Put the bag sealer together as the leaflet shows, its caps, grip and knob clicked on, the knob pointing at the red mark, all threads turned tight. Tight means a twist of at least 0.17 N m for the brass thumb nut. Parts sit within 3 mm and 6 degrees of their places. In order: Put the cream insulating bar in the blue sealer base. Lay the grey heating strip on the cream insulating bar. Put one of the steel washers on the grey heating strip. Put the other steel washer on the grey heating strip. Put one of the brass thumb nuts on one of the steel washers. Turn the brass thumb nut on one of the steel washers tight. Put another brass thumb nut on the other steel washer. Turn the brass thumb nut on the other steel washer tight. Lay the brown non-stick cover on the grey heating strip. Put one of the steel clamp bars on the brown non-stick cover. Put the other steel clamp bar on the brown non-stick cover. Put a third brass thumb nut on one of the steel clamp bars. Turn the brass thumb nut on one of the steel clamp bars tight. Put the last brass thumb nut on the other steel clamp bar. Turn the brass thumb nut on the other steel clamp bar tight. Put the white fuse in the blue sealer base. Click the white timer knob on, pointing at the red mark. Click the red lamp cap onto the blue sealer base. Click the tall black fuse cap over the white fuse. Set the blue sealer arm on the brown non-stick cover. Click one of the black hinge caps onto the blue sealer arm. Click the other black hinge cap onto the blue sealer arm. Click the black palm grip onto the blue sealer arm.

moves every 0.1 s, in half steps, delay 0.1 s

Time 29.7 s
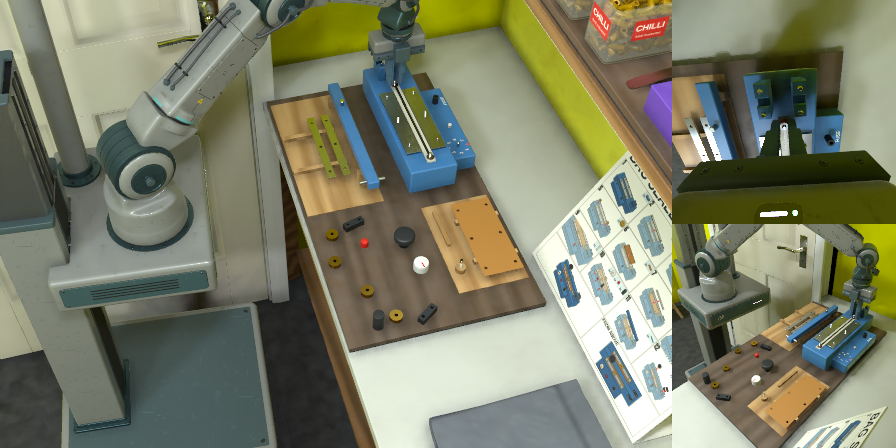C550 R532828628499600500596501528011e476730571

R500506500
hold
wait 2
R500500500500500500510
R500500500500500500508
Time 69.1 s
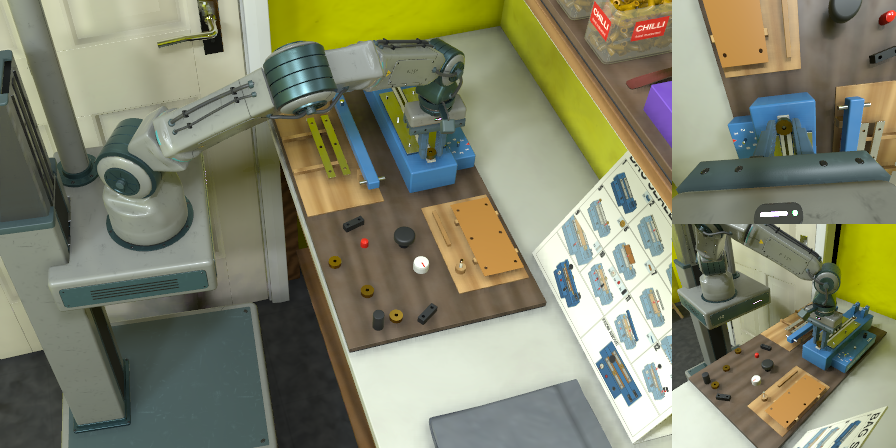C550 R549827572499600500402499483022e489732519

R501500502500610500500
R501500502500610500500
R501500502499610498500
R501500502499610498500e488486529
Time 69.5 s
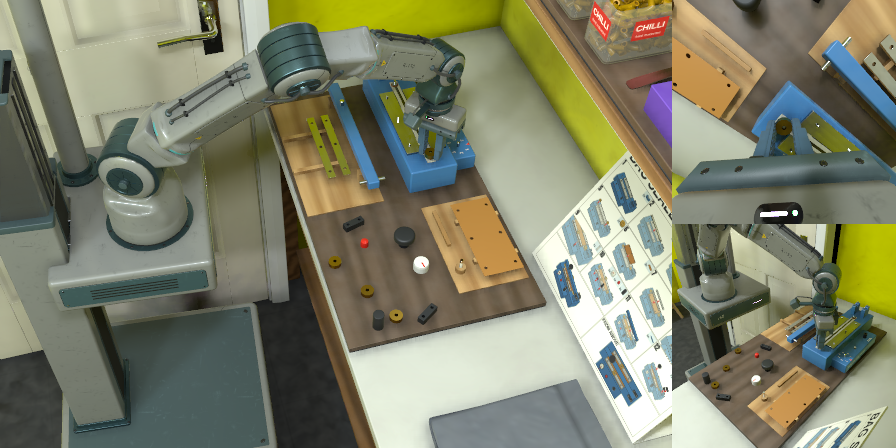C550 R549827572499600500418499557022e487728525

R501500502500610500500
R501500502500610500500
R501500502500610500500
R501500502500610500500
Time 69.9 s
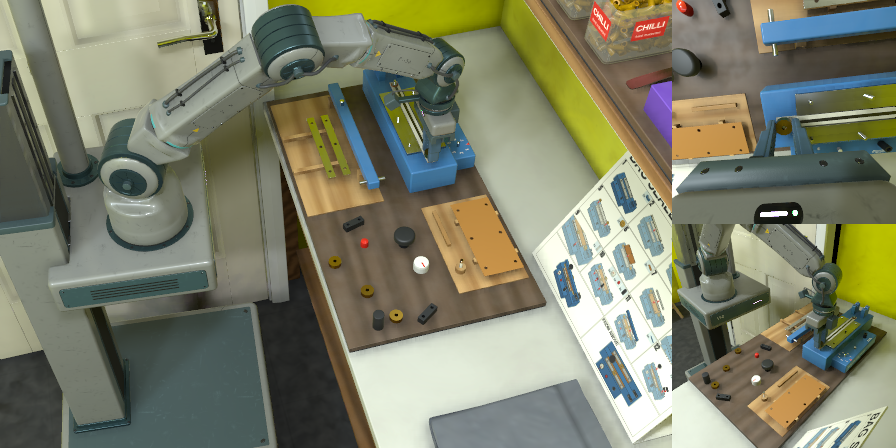C550 R549827572499600500483500599022e484725531

R500500500500610500500
R500500500500612500500
R500500500500610500500e490494528
R500500500500610500500
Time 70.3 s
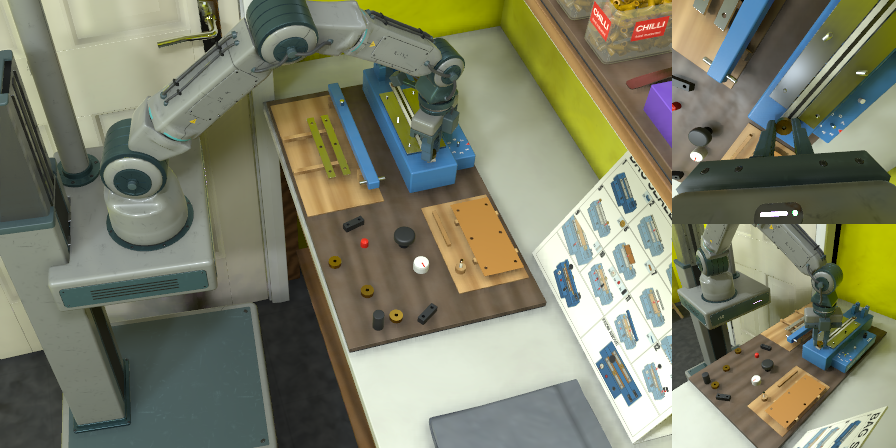C550 R549827573499600500559500581022e482723539

R500500500500610500500
R501500502500600500500
R501500502498582501500
R500500500498554501500
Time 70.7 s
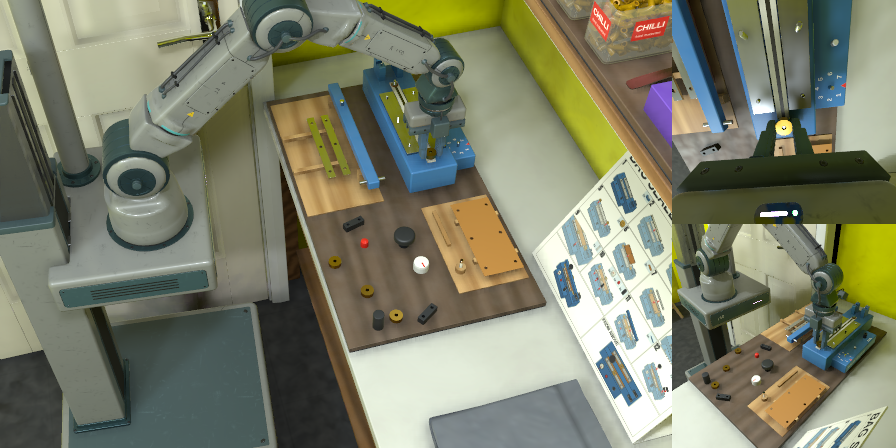C550 R549827573499600501598501517022e479722545

R500500500500526500500
hold
hold
R500500500500500500510
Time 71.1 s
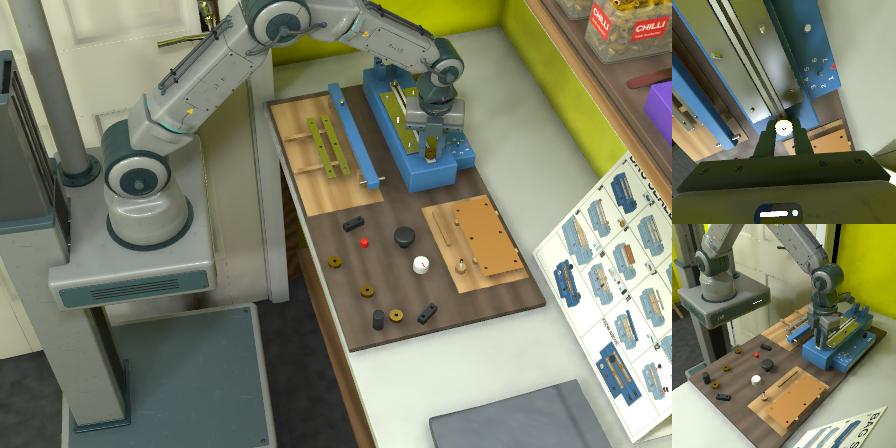C550 R549828573499600500600501493022e479722547

R500500500500500500506
hold
hold
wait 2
R497484499500498500508
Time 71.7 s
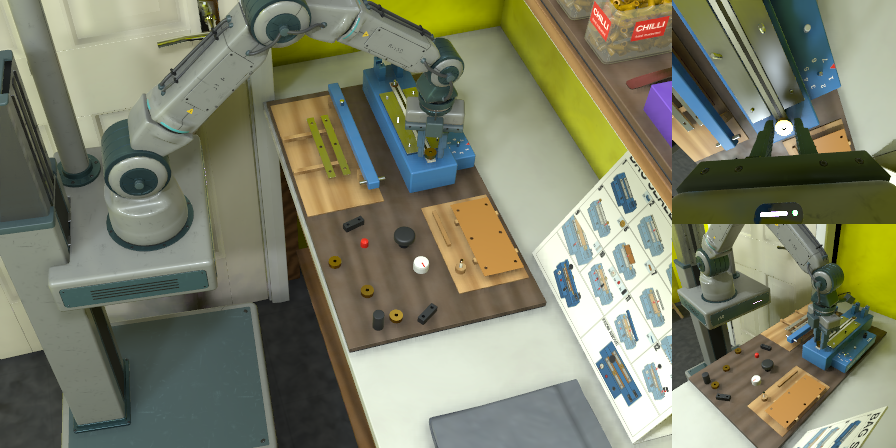C550 R549828573499600500600501493028e479722547

R491468492500492500500
R472466467500468500500e472468465
R450476438500444500500e461458445
R437490422500432500500
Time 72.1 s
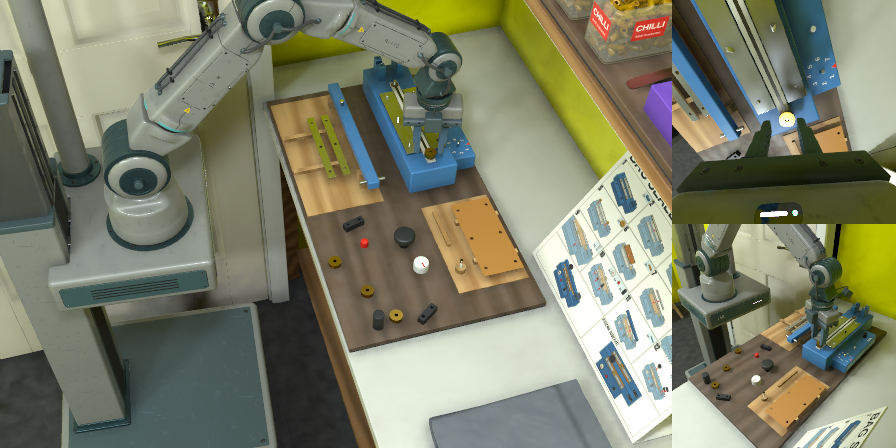C550 R546823570499600500600501503036e476718544

R433500423500428500500
R433512425500428500500
R435518422500428500500
R435522422498428501500
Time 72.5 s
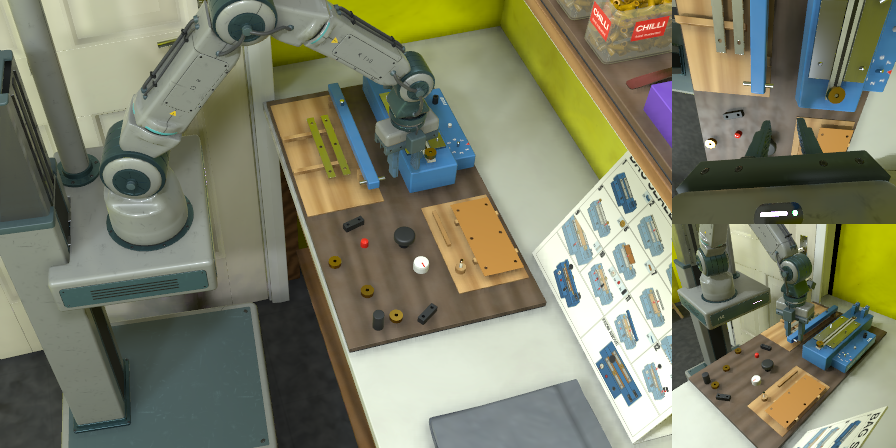C550 R533822554500600500586500551036e466710533

R435526424498430501500
R435530424501430502500
R438534426501430502500
R438536426500430500500
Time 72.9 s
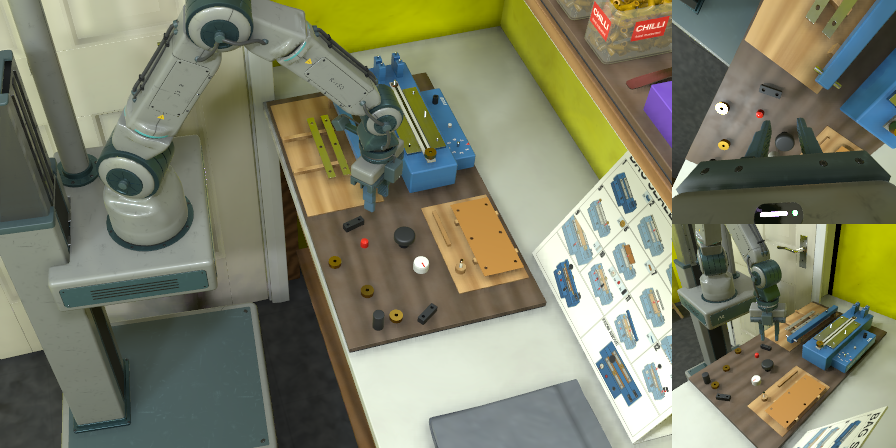C550 R520828538500600500550500587036e459706523

R438536428500432500500e481498449
R442536431498436501500e486502450
R448534439499442503500
R463530457501458502500
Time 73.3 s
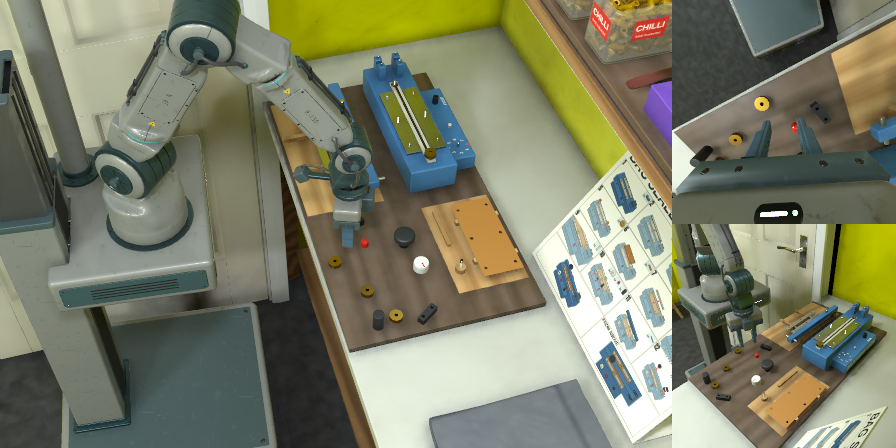C550 R508835522500600501503499600036e455706513

R477522476500476500500
R490512489500490500500
hold
hold
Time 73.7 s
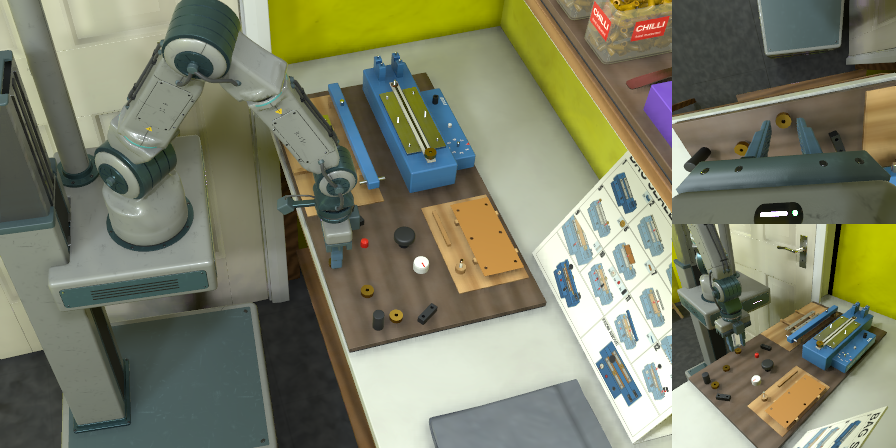C550 R502840516500600501482499598036e455707508

hold
R500512500
R500524500
R500526500
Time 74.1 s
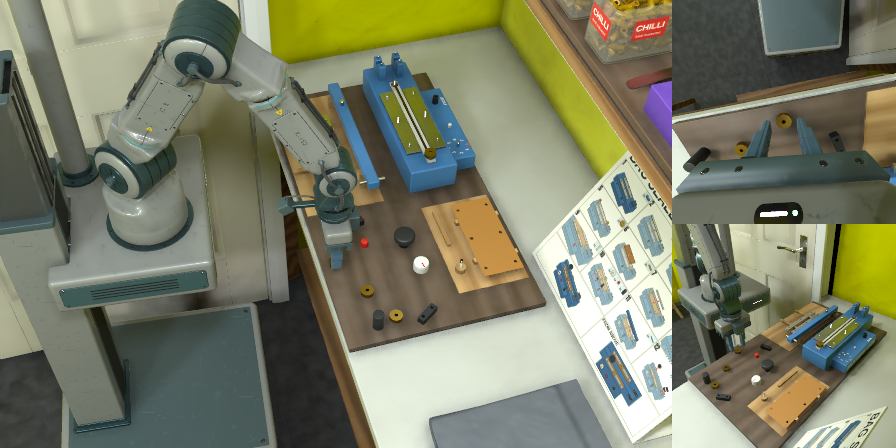C550 R502841516499600501482499598036e456707508

R500516500
R500508500
hold
hold
